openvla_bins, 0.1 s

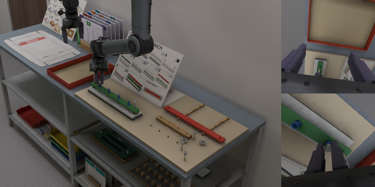R -222 -65 2076, -2 85 52, -100 -3 1, 19. L -375 -308 2145, -2 85 53, 74 -34 57, 94. Base. Camera 1145, 2 -85 -53

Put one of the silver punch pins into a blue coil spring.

128 128 128 128 128 128 80 128 128 128 128 128 128 255 128 128 128
